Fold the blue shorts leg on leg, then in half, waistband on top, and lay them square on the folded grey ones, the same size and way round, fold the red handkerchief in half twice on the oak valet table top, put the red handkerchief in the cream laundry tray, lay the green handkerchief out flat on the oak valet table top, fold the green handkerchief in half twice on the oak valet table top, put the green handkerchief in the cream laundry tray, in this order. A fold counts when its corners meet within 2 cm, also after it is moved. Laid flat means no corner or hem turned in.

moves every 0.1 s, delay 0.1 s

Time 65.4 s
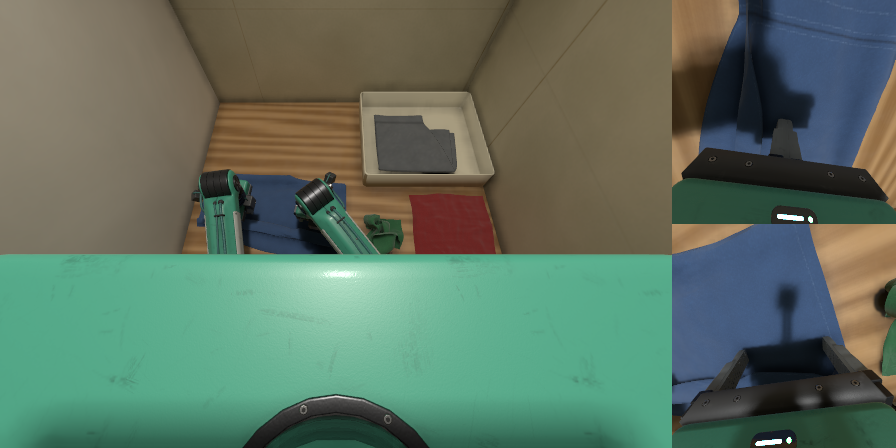C566 R490681333500599515598503478110e548647256 L432681343500598518515482597000e445650244 E500566

L500498499
hold
R501499499
hold
hold
R501499499
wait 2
R501499496 L500499496
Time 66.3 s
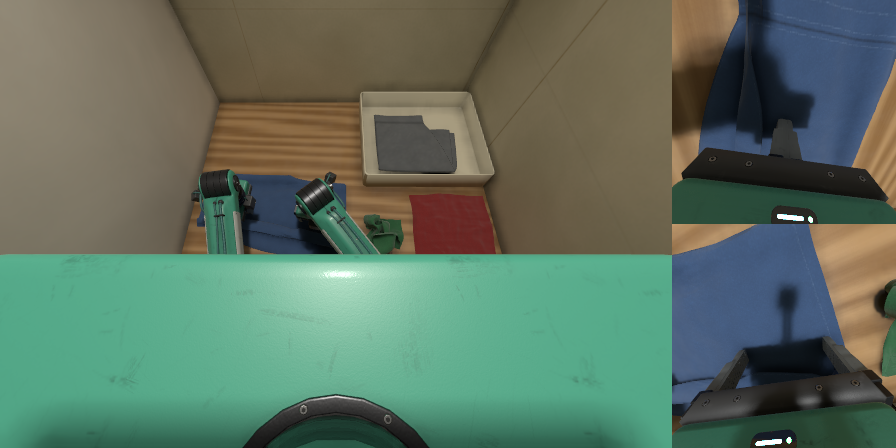C566 R490681333500599515598503478110e548647256 L432681343500598518515482597000e445650244 E500566

R501499493 L500500492
R501500490 L500500488
R501500489 L500500486
R501500487500499500500 L499500485
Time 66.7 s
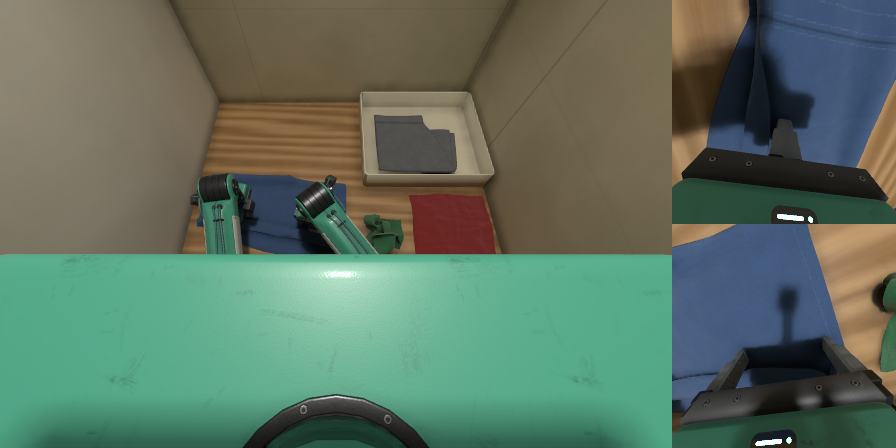C566 R490681330500599515598503478110e548648254 L432681340500598518515482597000e445650242 E500566

R501500486 L499500484
R501500485 L499500484
R501499485 L499499485
R501499484 L498499484e497499487
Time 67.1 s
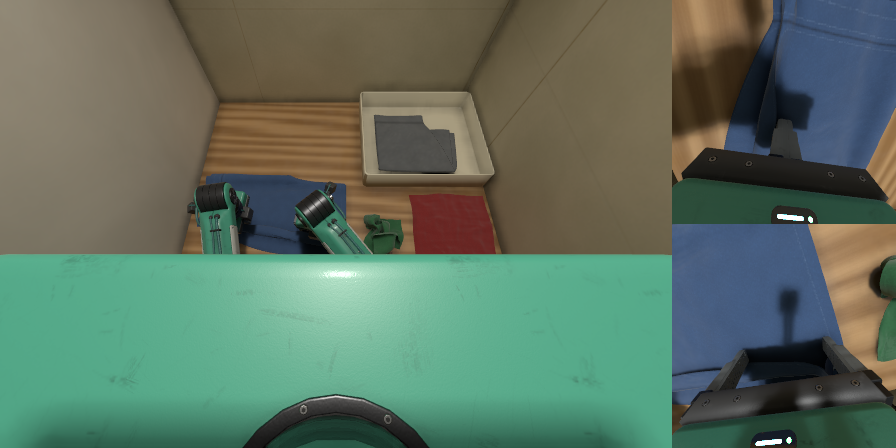C566 R490681325500599515598503479110e550648250 L431681334500598518515482597000e446650236 E500566

R500500484 L498499484e496499487
R500500484 L498500485499500501500
R500499485 L499499486
R500499486 L499499487
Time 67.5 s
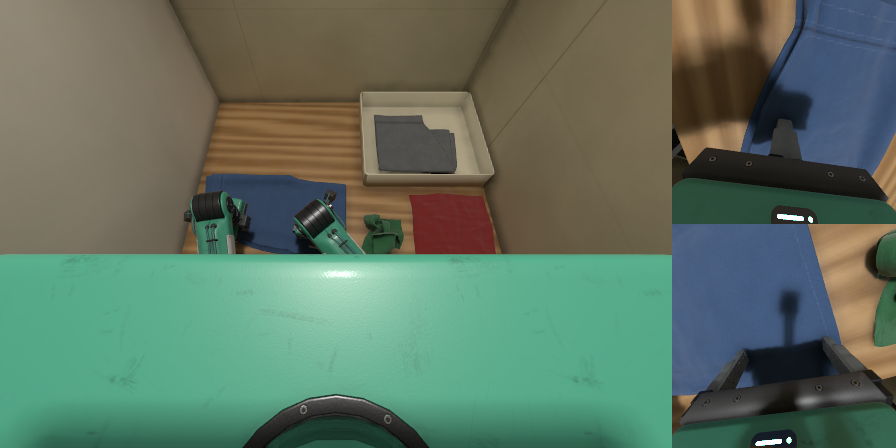C565 R490681319500599515598503479110e551649245 L430681328500598518515483597000e445649230 E500566

R500499487 L499499488
R500500490 L499499491
R500500492 L500499494
L501500496
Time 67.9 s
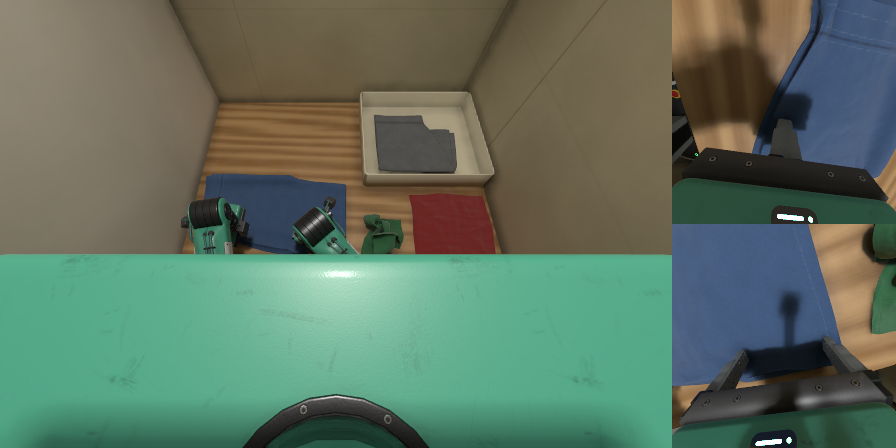C565 R490682314500599515598503479110e552649241 L430681324500598518515483597000e445649226 E500566

L501500498
hold
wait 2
R501501499500501498500 L500501499
R501503499500501497500 L500503499
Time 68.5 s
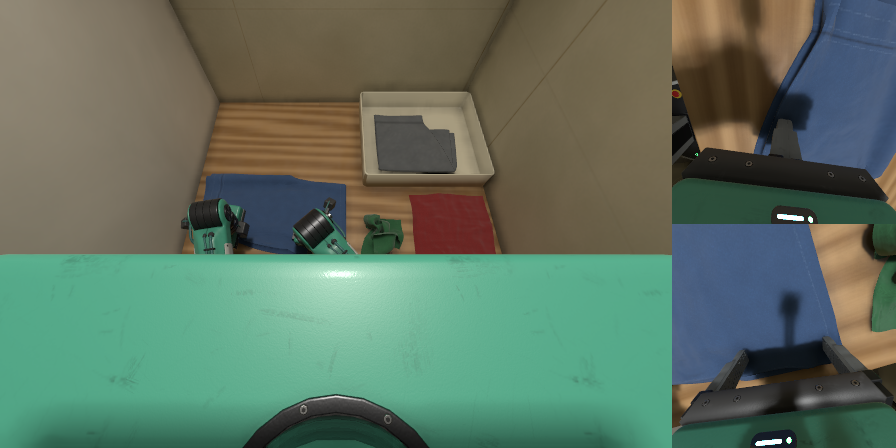C565 R490682313500599515598503479110e551649241 L430681323500598517515483597000e445648225 E500566

R501504499 L500504499
R501504499499500499500 L501504499
R501504499 L501503499
R500503499500500500500 L501503499
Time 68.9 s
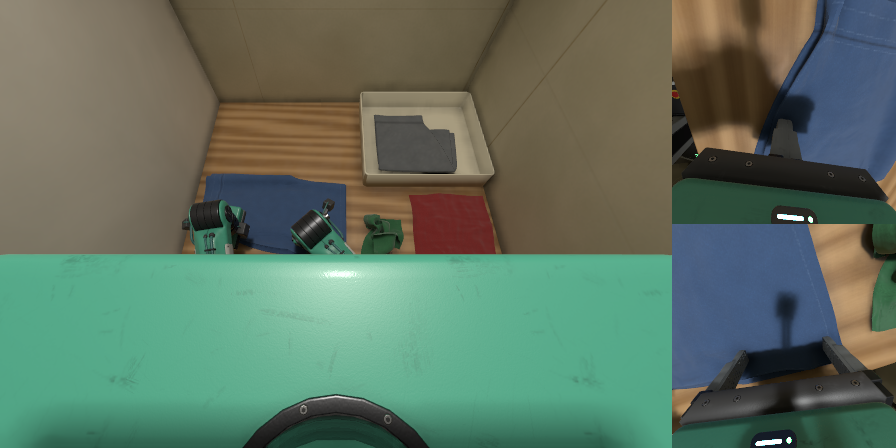C565 R490683313503599514598500478110e551649241 L430683323500598517515483597000e445648224 E500566

R501498499 L500499499
R501498499
L501499500
hold
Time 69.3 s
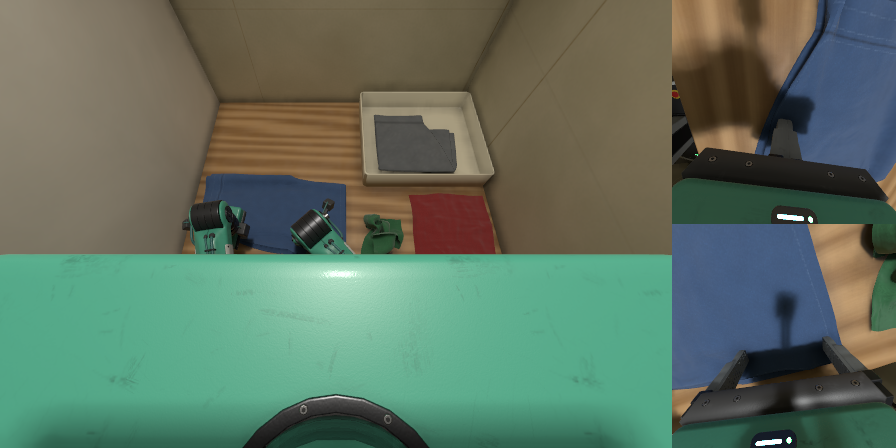C565 R490683313503599514598500478110e551649241 L430683323500598517515483597000e445648224 E500566

hold
hold
R500500497 L500500498
R500500495 L500499496
R499500494 L500499495
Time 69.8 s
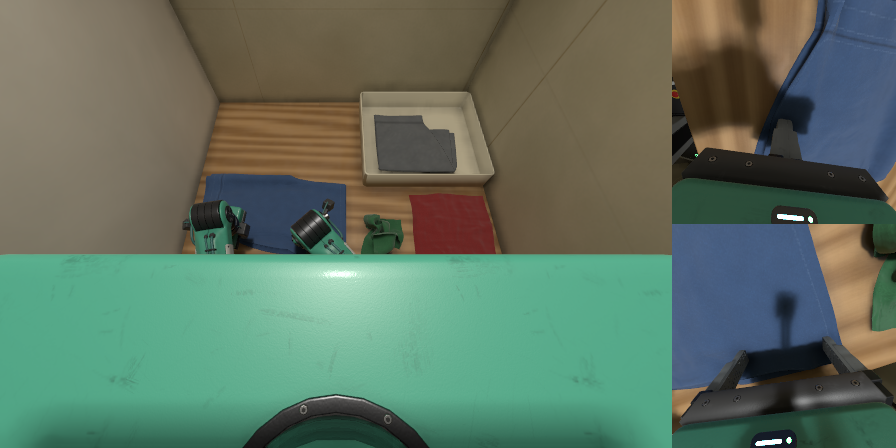C565 R490683313503599514598500478110e551649240 L430683323500598517515483597000e445648224 E500566

R499499494 L501500495
hold
L501499498
R501500499
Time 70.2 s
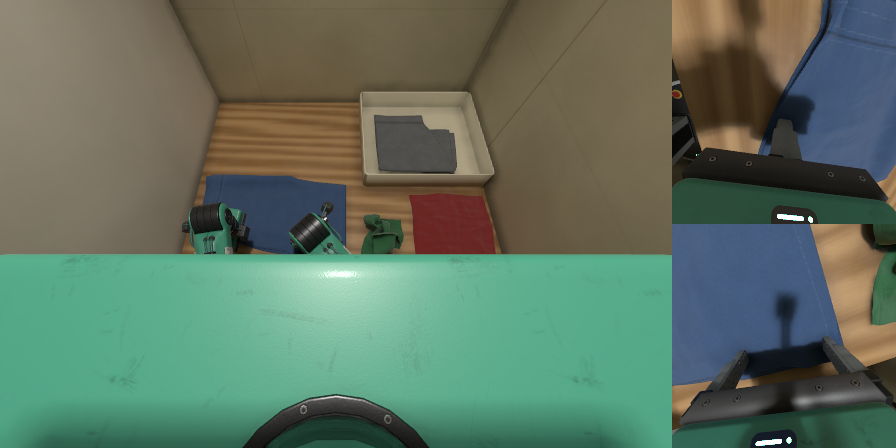C565 R489683311503599514598500479110e551649239 L430683322500598518515483597000e445648223 E500566

hold
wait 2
R501498499 L500498499
R501493499e500493501 L500492499e500493500
R500485499e500484501 L500484499e500484500
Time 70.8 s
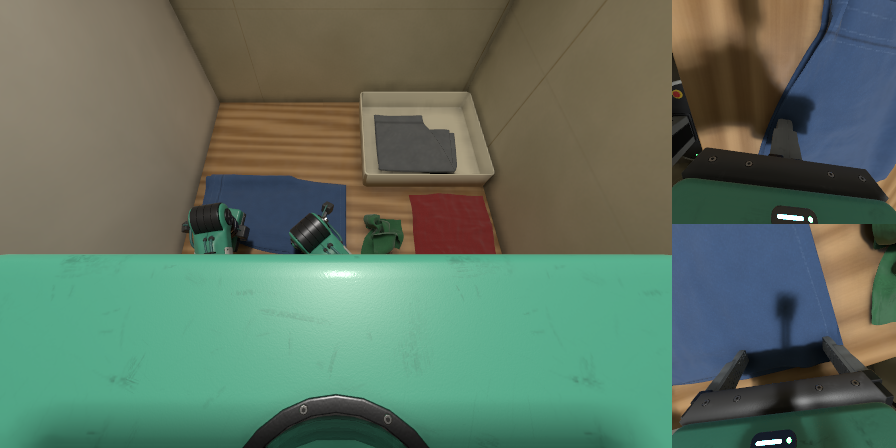C566 R490683311503599514598500478110e551649239 L430683321500598517515483597000e445648222 E500566

R500477499e500478501 L501477500e500478500
R500472499e499477501 L501473499e500478501
R501473500e499478501 L501473499e500478501
R501475500e499478500 L500475499e500479501
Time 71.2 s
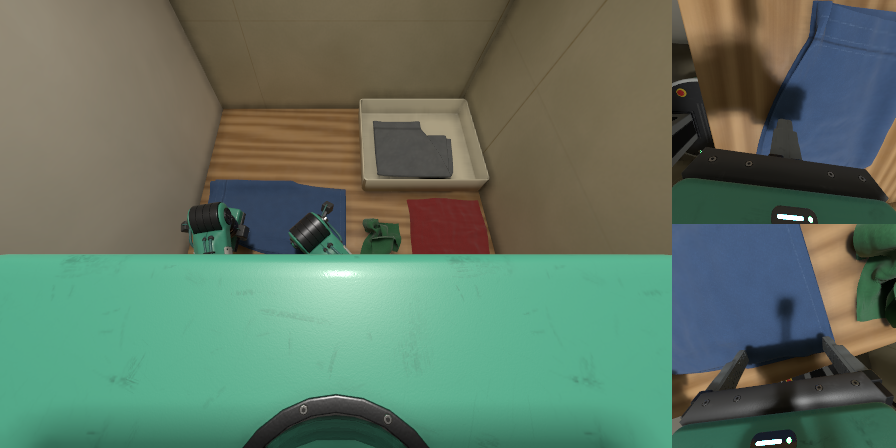C565 R489682311503599514598500478110e551650239 L430682321500598517515483597000e445649223 E500566

R501478499e500478500 L501478500e500479500
R500478499e500478500 L501478500e500478500
R501478499e500478500 L501477499e500478500
R501477499e500478500 L500477499e500478500
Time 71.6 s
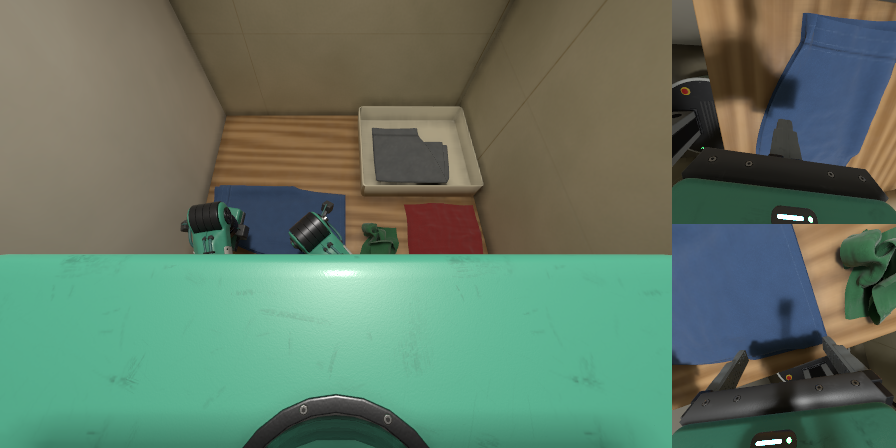C565 R490682311503599514598500478110e551649239 L430682322500598517515483597000e445648223 E500566

R501479499e501479500 L500479499e500478499
R500483499e501478500 L500483499e500478498
R500490499e501485500 L501490499e500485498
R501497499
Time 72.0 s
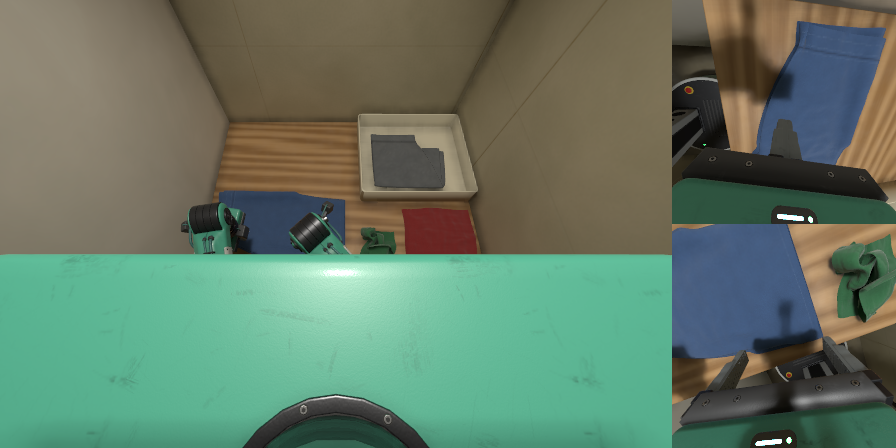C565 R489683311503599514598500478110e551650239 L430683322500598517515483597000e445649223 E500566

hold
hold
hold
R500499499 B500500501
B501498506
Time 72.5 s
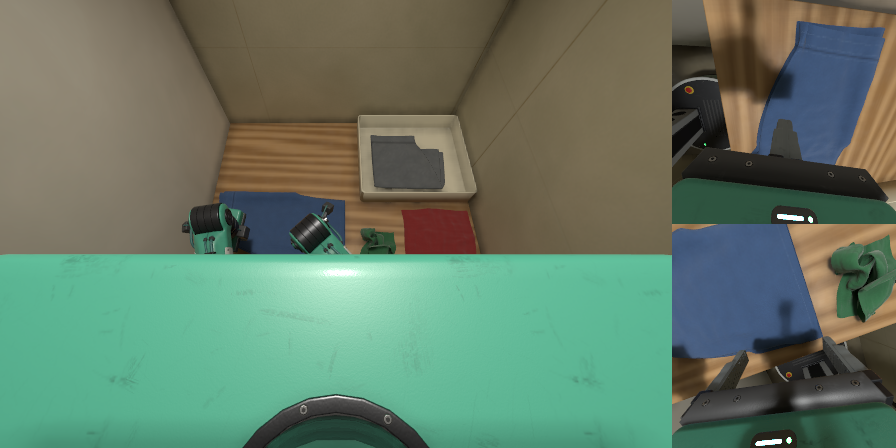C565 R490683311503599514598500478110e551649239 L430683322500598517515483597000e445648222 E500566

B504495515
B507491526
B509488537
B511485547
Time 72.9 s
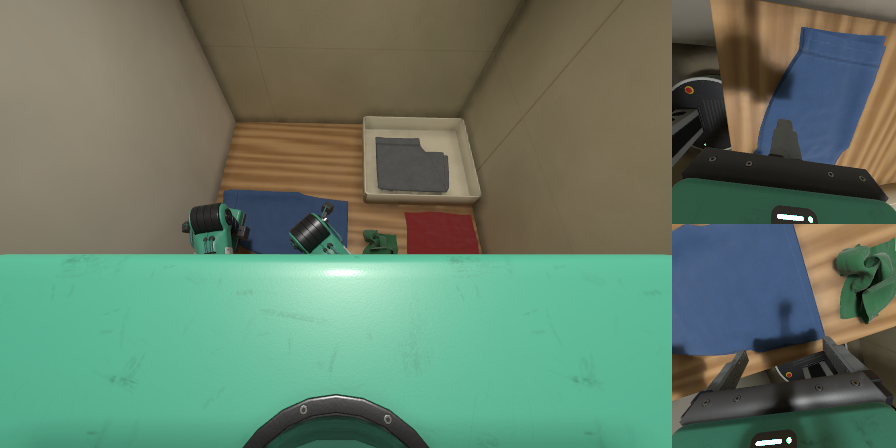C565 R490683311503599514598500478110e552649240 L430683322500598518515483597000e446648223 E500566

B514483556
B516481563
B518479570
B519477575
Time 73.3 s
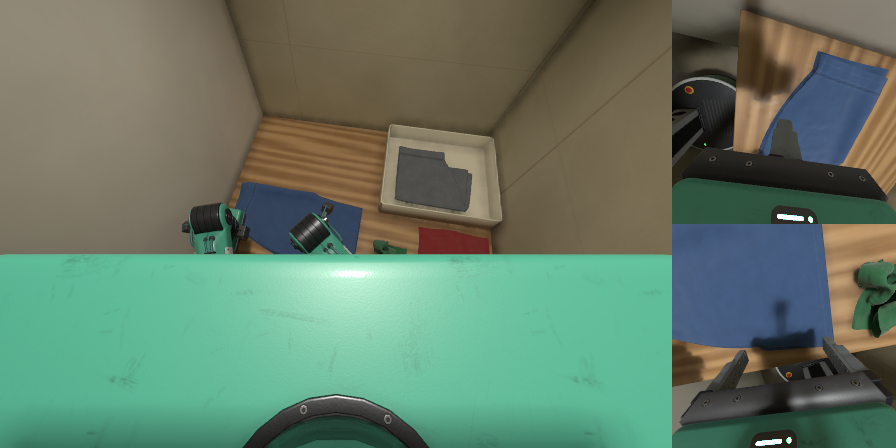C565 R489683311503599514598500478110e551649240 L430683322500598517515483597000e445648223 E500566

B521476580
B521475581
B522475583
B521475583
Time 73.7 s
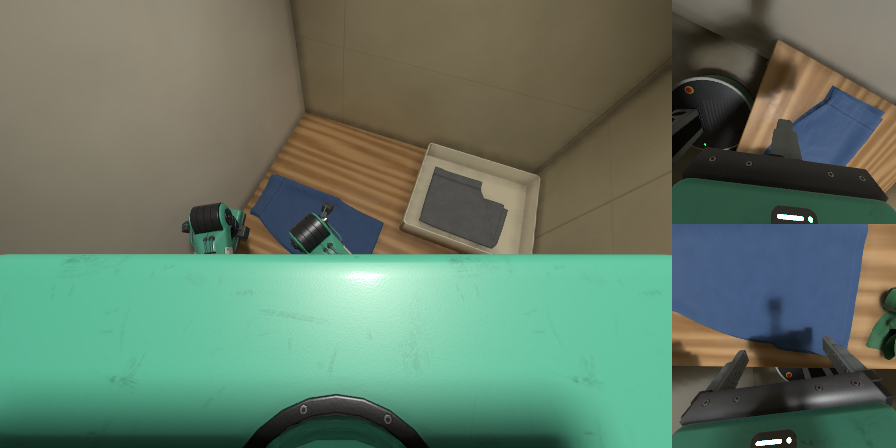C565 R489683311503599514598500478110e551649240 L430683322500598517515483597000e445648223 E500566

B521476581
B520476578
B519478573
B517479567
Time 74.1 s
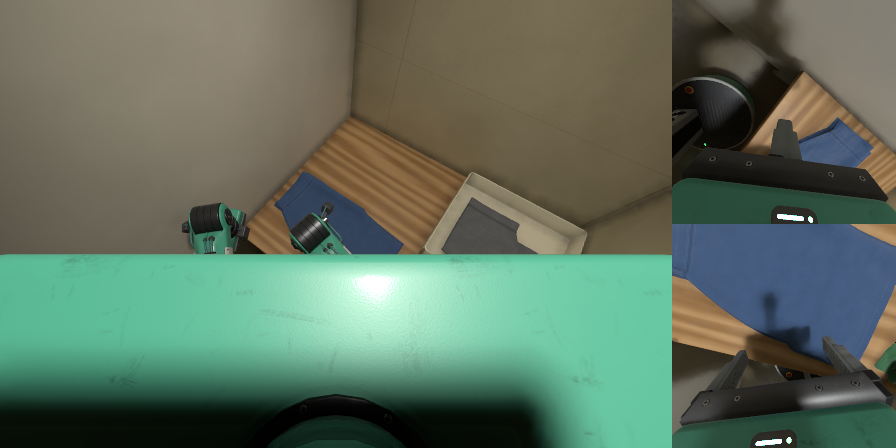C565 R489683311503599514598500478110e551649239 L430683322500598517515483597000e445648222 E500566

B515482560
B513484552
B510487542
B508490532
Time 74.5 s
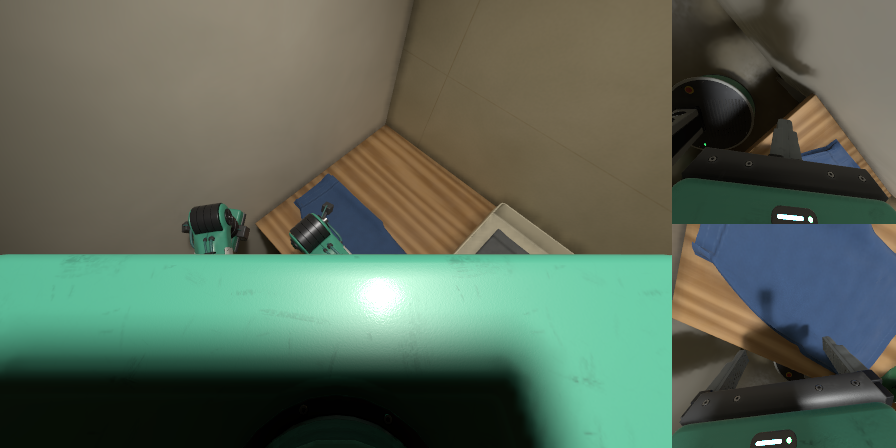C566 R489683311503599514598500478110e551649239 L430683321500598517515483597000e445648222 E500566

B505493521
B502496511
hold
hold
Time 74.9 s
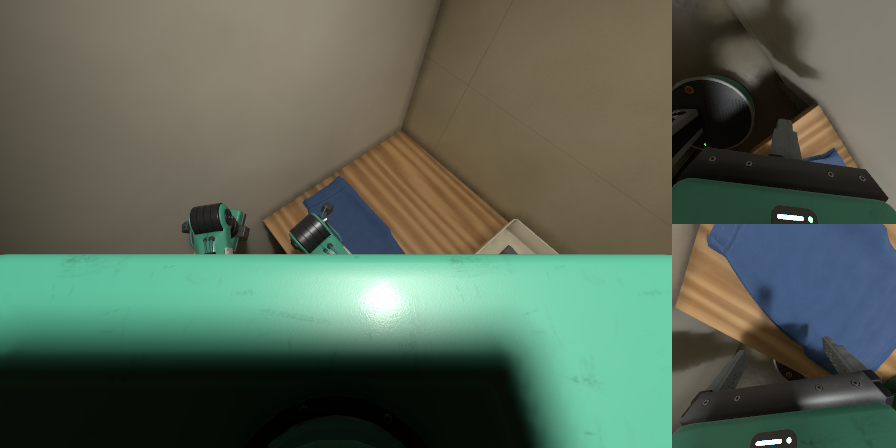C566 R489683311503599514598500478110e551649239 L430683321500598517515483597000e445648222 E500566

hold
hold
hold
hold
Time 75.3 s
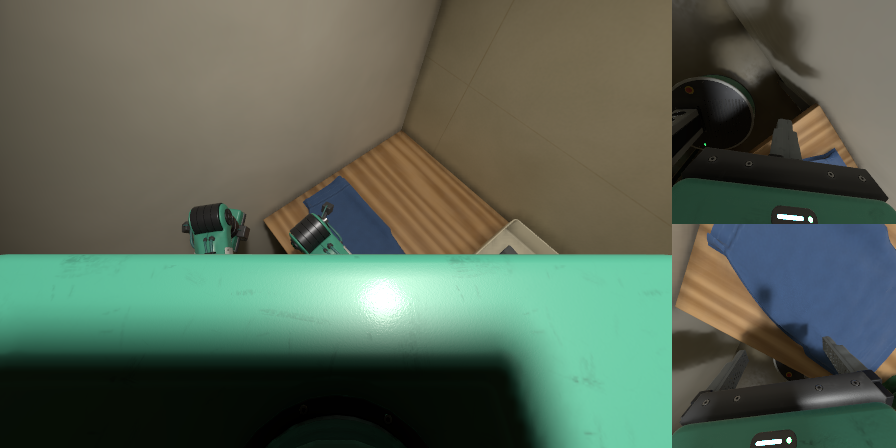C565 R490683311503599514598500478110e551649239 L430683322500598517515483597000e445648222 E500566

hold
hold
R500500500500499500500
R497502503500496501500
R493505508501492502500e506501513
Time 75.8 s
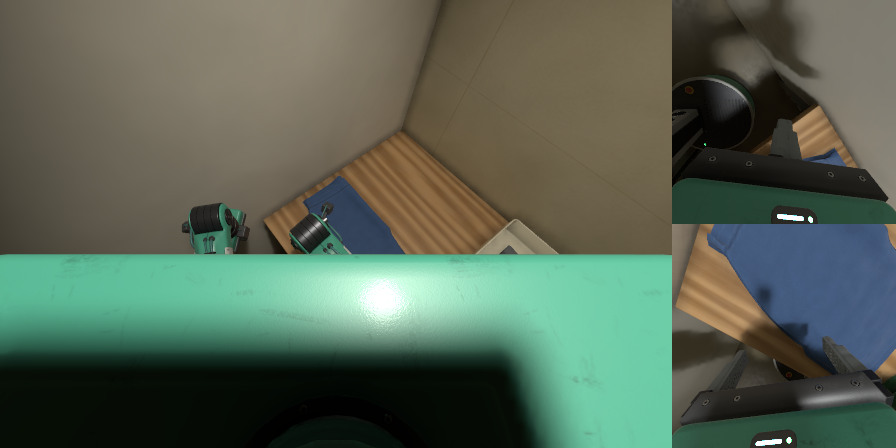C565 R489683311503599514598500479110e551649240 L430683322500598517515483597000e445648222 E500566

R489509513501486503500e511501523
R487513517501481504500e515500531
R487516522501478505500e518498537
R488518526501476506500e521496543
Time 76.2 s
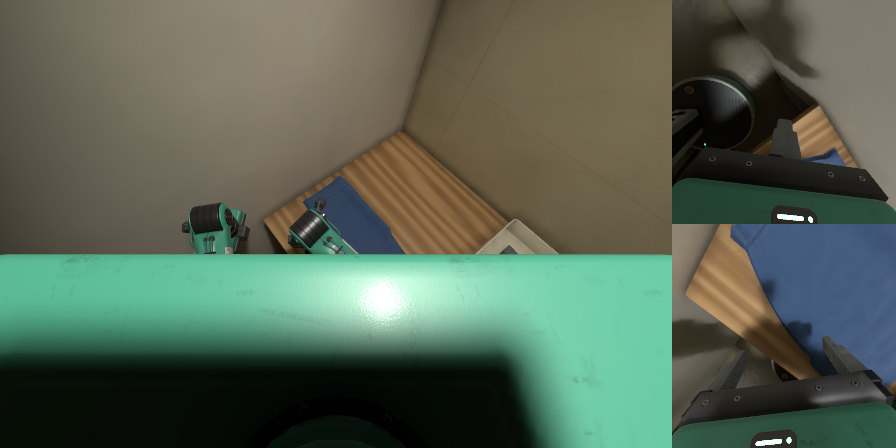C565 R484688318495599515600505502110e557649252 L430683322500598517515483597000e445648222 E500566

R491519530501474506500e523492549
R497519535501474506500e526488553
R504518541501476506500e527484555
R511516547501478506500e528479556
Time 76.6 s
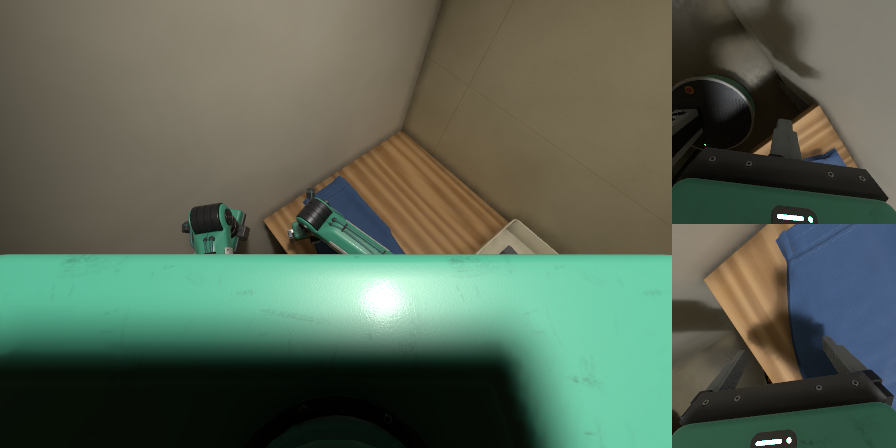C565 R480696329484598513594511533110e564646268 L430683322500598517515483597000e445648222 E500566

R519511553502481507500e529474555
R526505558503485507500e529471551
R531499561504489506500e527469547
R534493561505492506500e525468542
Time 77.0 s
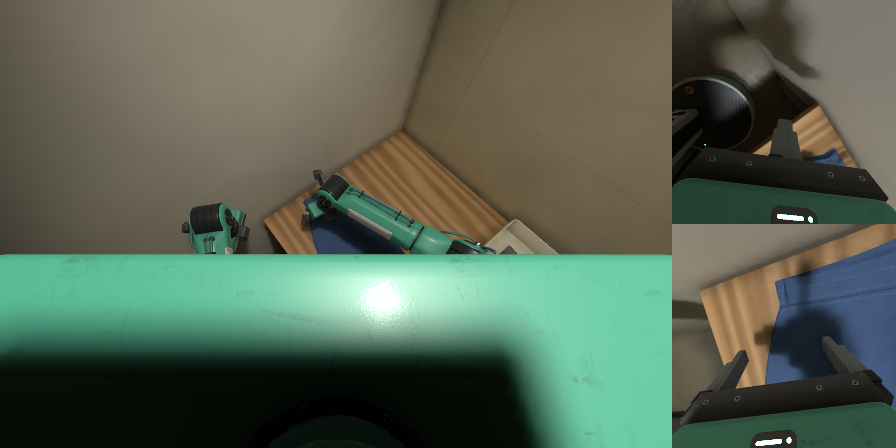C566 R488701354471595510578518560110e578633294 L430683321500598517515483597000e445648222 E500566

R535488560506495505500e523468536
R534485556507497505500e519471529
R530483548507499504500e515475523
R525484538505500503500e512480517
